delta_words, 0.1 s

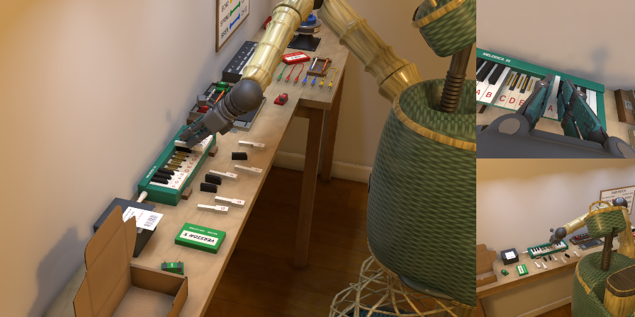R -112 878 1467, -68 70 21, 29 -1 96, 18. Camera 973, 2 54 84, 100 -3 0

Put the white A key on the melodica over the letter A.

R down 3 away 1 close 7
